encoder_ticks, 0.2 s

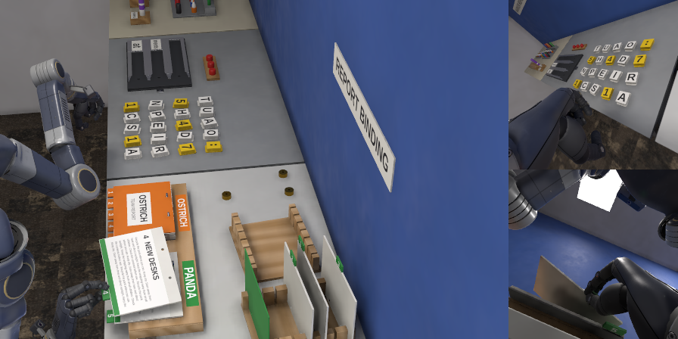R joints -37 -14 -27 65 -152 -103 130, 283 -6 928, 97 7 21, -22 4 98, 0, tips 14 42 123, 22 49 124, 7 54 125, -10 43 56, -22 42 50. L joints 17 49 50 98 -19 -96 -35, 400 559 997, 0 -1 -100, -76 -65 0, 17, tips 17 -24 106, 17 -70 107, 6 -44 74, -10 -40 66, -22 -40 59. Torso joints 610. Base. Camera 104 -1282 2135, 32 75 -58, 92 -39 0
1624,1885,1739,2783,316,880,3523,0,14,42,123,22,49,124,7,54,125,-10,43,56,-22,42,50,2242,2601,2613,3162,1828,956,1653,17,17,-24,106,17,-70,107,6,-44,74,-10,-40,66,-22,-40,59,610,0,0,2048

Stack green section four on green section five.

1618,1875,1726,2789,317,878,3505,0,18,61,115,21,41,121,5,42,118,-10,43,56,-22,42,51,2242,2601,2613,3162,1828,956,1653,17,17,-25,106,17,-69,107,6,-44,73,-10,-40,65,-22,-40,59,610,0,0,2048
